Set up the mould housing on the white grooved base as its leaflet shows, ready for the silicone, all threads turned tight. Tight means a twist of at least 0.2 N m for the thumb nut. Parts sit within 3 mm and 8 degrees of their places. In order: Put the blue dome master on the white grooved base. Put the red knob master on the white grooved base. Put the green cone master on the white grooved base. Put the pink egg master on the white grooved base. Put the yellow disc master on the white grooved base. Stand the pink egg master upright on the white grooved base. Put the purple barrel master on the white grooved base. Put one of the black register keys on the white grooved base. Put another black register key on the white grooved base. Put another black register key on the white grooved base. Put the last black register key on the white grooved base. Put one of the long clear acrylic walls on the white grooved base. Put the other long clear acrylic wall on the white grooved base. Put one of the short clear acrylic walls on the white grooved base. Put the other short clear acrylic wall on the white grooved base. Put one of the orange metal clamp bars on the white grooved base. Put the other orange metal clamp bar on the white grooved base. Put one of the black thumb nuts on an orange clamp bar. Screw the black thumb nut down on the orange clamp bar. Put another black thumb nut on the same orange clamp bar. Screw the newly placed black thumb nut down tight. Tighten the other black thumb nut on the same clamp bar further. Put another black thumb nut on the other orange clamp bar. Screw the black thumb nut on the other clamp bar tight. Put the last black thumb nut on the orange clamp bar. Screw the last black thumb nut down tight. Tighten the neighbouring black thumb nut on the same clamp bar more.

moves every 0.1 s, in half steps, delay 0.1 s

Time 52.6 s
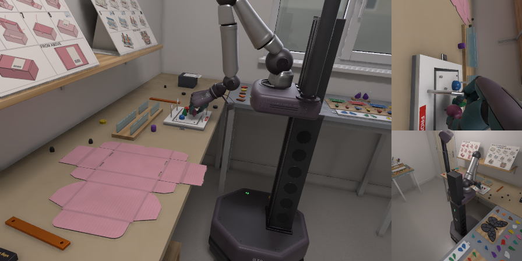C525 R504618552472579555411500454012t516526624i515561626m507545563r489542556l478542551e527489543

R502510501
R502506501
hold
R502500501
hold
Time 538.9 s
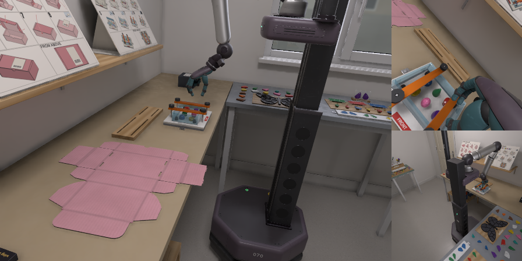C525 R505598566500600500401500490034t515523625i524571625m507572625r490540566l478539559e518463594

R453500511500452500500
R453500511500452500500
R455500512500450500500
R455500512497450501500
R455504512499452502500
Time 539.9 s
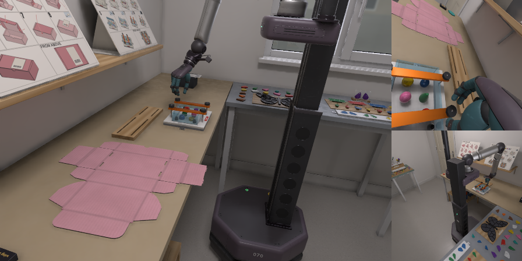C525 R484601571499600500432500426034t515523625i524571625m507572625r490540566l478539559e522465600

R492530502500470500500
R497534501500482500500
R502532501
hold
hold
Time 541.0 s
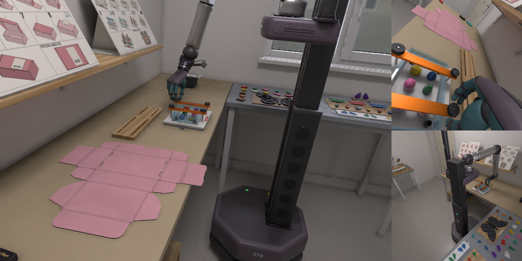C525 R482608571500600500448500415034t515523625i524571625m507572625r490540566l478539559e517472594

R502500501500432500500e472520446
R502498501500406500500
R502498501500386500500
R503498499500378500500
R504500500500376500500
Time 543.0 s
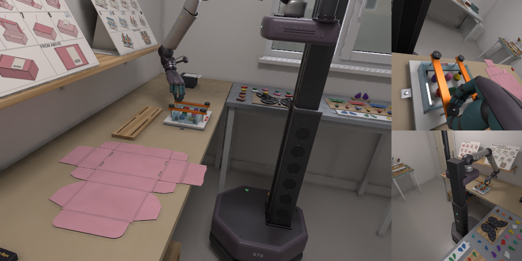C525 R482608571500600500547500412021t514527625i524563626m507563626r490540566l478539559e507483569

R502500501500578500500t505535486i497485494m499485492r500500497l501500497
R502498501500580500500t506537484i497483493m499483491r500500497
R502498501500582500500i497482493m499482491r500500497l501501497
R502498501500580500500t507536484i497482493r500500497
R502498501500580500500r500500497l500500498
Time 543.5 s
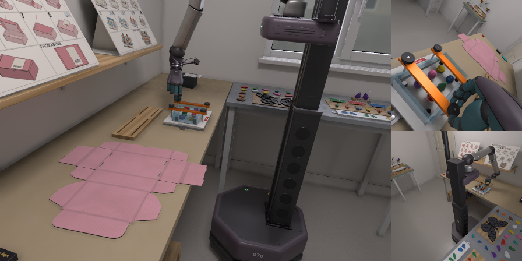C525 R482608571500600500492500400017t513530624i524562625m506563625r490540561l479540555e509476577

R502498501500580500500r500500497l500500498
R502498501500582500500
R502498501499582502500r500501497l500501498e533478570
R500498500501582503500
R500498500502580501500
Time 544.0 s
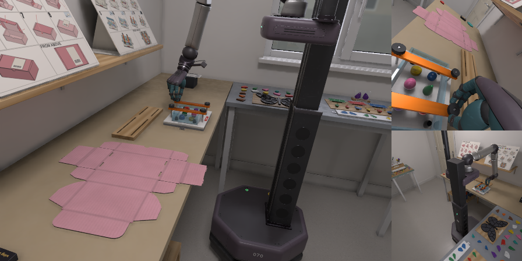C525 R482608571500600499443500418017t514530624i524562625m506563625r490541558l479541552e513472586

R500496500500580500500r499501499l500501499
R501498498498580499500e505492507
R501498498498580499500
R500498500500580500500t507536484i496482493r500501499
R502498501502572501500
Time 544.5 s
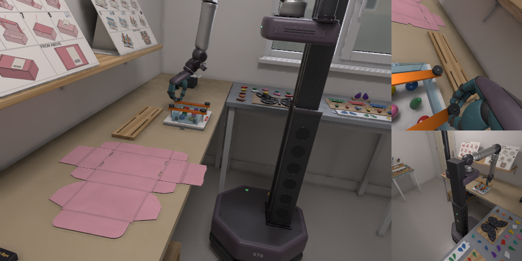C525 R482608571501600499405500467017t512530624i524561625m506563625r490542556l478542551e516469591

R501498503502560501500
R503498504502548501500t510537484
R503498504502540501500
R503498504502536501500
R501498503502532501500
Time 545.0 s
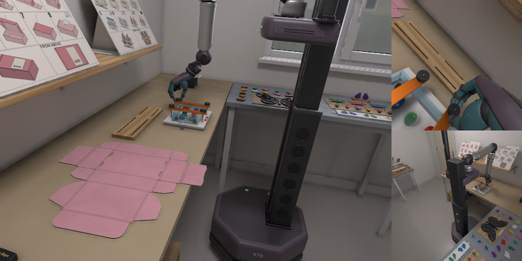C525 R482608571500600499400500502018t512530624i523562625m506563625r490542556l478542551e511469581

R503498504500530500500
R503498504500526500500
R503498504500518500500
Rt511536483r500501500
hold
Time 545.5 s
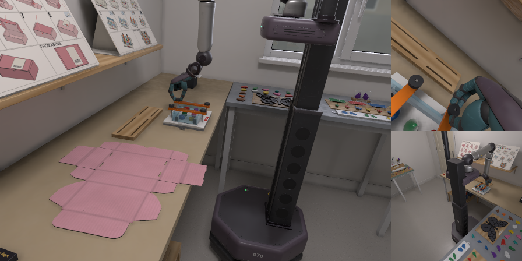C525 R482608571500600499402500518018t512530624i523562625m506563625r490542556l478542551e510469577

hold
R503498504500516500500
R503498504500528500500
R503498504500542500500
R504498502500546500500
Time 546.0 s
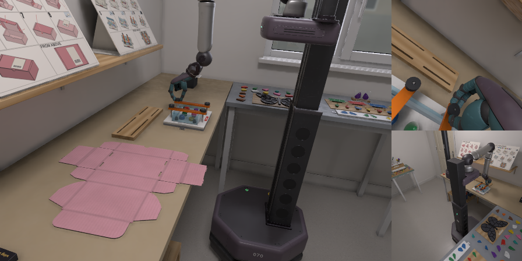C525 R482608571500600499404500530018t513530624i523562625m506563625r490543556l478542551e509469573

R504498502501546498500
R503498504501540498500t512536483i497481492
R503498504500528500500
hold
hold
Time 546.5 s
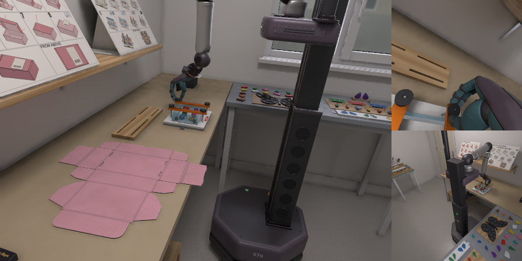C525 R482608571500600499414500551018t511530624i524562625m506563625r490543556l478542551e507469567

hold
Rt514536483
hold
R504498502500508500500
R504498502500520500500
R502498501500530500500t514536483i496479491
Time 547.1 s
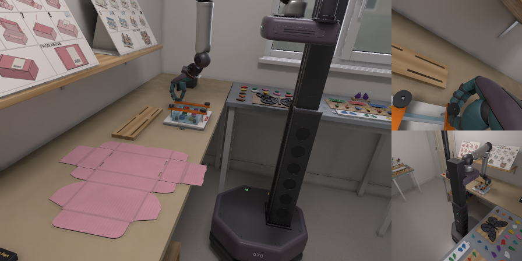C525 R483608571500600500416500554017t513530624i524563626m506561625r490543556l478542551e507469567

R501498498500536500500
R501498498500530500500
R501498498500520500500
hold
hold
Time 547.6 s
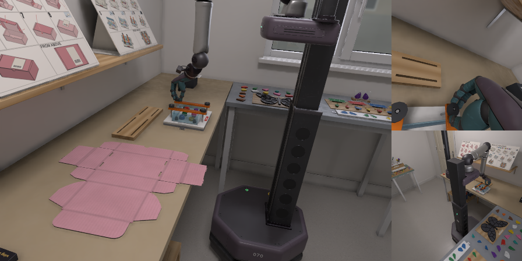C525 R483608571500600500427500568017t511530624i522563625m506561625r490543556l478542551e506469562

Rt516536483m500485492
hold
R501498498500504500500
R501498498500514500500
R501498498500524500500
R501498498500532500500t517537483
R501498498500534500500
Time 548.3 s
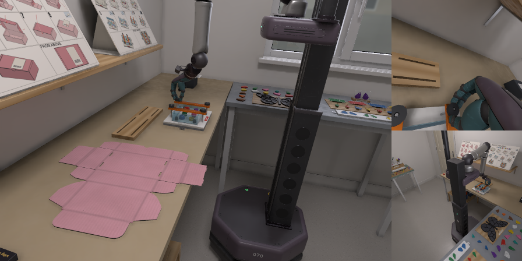C525 R482608571500600500433500574018t513530624i522563625m507562625r490543556l478542551e506469560

R502498501500526500500
R502498501500516500500
hold
hold
hold
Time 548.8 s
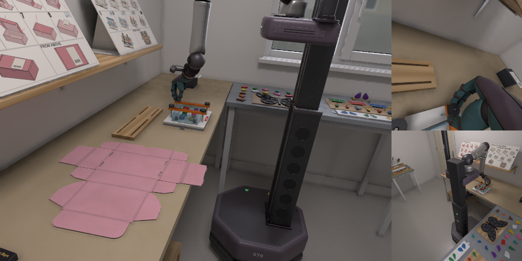C525 R482608571500600500443500582018t515530624i522563625m507563625r490543556l478542551e506469558

hold
hold
R503498504
R503496504
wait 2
R503496504500514500500
R503498504500526500500
R503498504500536500500
R503496504500536500500
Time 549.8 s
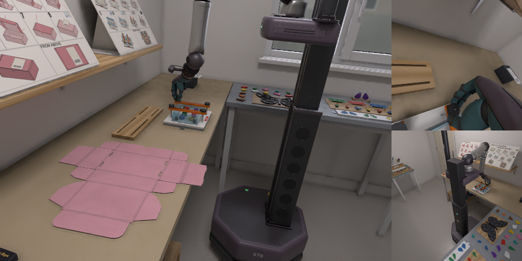C525 R482608571500600500449500586018t515529624i522562625m507563625r490543556l478542551e506469558

R504496502500528500500
hold
hold
hold
hold
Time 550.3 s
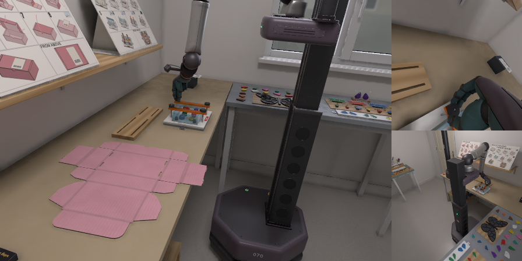C525 R482608571500600500461500592018t514529624i522563625m507563625r490543556l478542551e506470557

R504498502500514500500
R503498504500526500500
R503498504500536500500
R502498501500536500500
R500498500500526500500
R500498500500516500500
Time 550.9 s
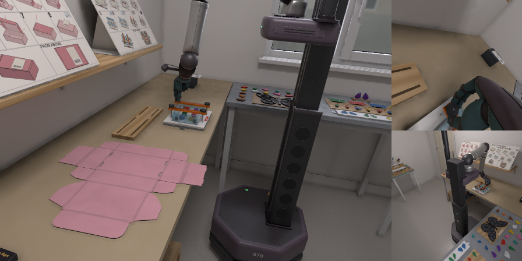C525 R483608571500600500478500598018t513529624i522563625m507562624r490543556l478542551e506471559

hold
hold
hold
hold
R499498502500514500500
R499498502500526500500
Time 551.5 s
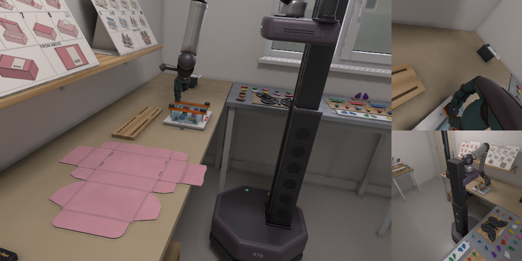C525 R483608571500600500482500598018t512529624i522563625m507562624r490543556l478542551e506471559

R499498502500534500500
R499498502499536502500t518538482m498484493
R502498501499526502500
hold
R501496503500508500500t520538482m500487494
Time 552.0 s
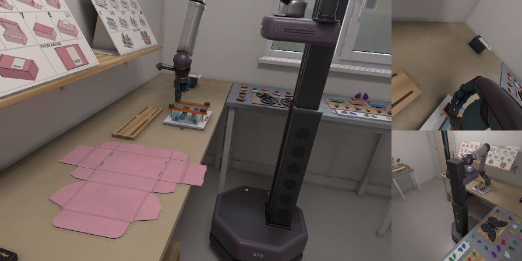C525 R483608571500600500500500600017t510530624i522563625m505560624r490543556l478542551e506473561

hold
hold
hold
R499498502500514500500
R499498502500526500500
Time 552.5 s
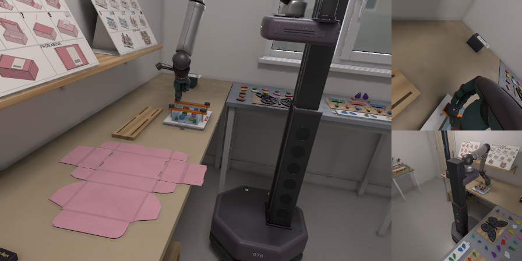C525 R483608571500600500502500600017t510530624i522563625m505560624r490543556l478542551e506473561

R499498502500536500500
R496496503499536502500
R492496502499526502500i499478491m500493497
hold
hold
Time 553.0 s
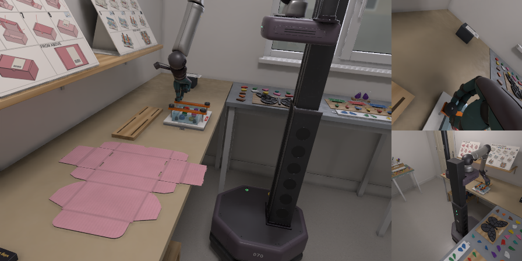C525 R484608571501600500522500598013t511531624i524563625m505556623r490543556l478542551e506475564

R491496504
Ri495477490
hold
R491492504t511519494i498487496m500497499
R491484504t501500500i502498500m501500500
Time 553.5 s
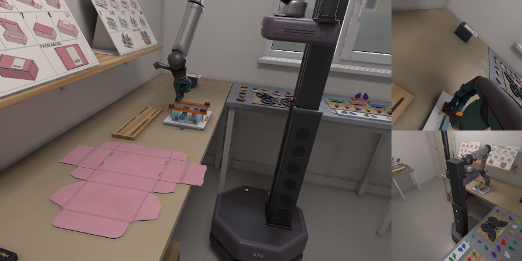C525 R484608571501600500523500597013t512532624i521564625m505555623r490543556l478542551e506475564

R490478506t500498500i503502500m500503500
R491474504t501497500i502504500m500504500
R495478502t503492499i501510499m500510500r500499502l500499501
Rt503492500i500506500m500512501r500500504l500499503
Rt503495500m500509501r500499504l500499503
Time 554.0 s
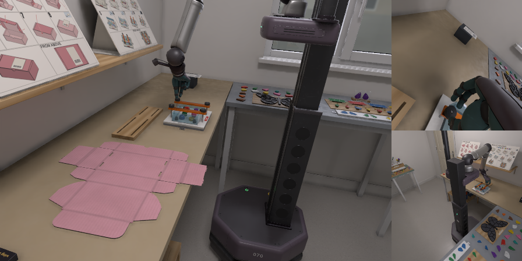C525 R482605571500600500524500597028t512524624i525571625m506564624r490542557l478541552e506472565

Rl501498506
R504498502t501501500m501501501r500497504l501499504
Rr500498504l501499504
Rr500499504
hold
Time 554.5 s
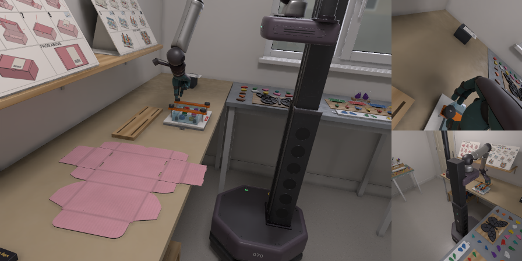C525 R482604571500600500523500597034t515522624i524572625m507571625r490540564l479539559e506472565

Rr500500502l500500501
R502498501500496500500
R502498501500488500500
R502498501500474500500
R502498501500460500500
R502498501500436500500
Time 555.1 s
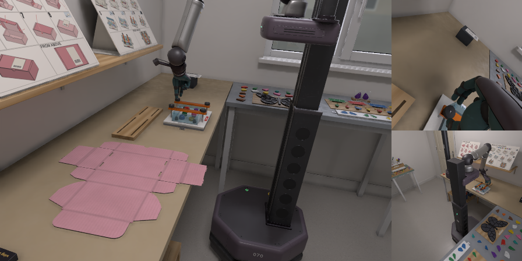C525 R482604571500600500518500598034t515522624i524572625m507571625r490540566l479539560e506471564

R501498503499412502500
R502500501499396502500
R503498499500388500500
R505500498500388500500e502488508
R504498500500386500500
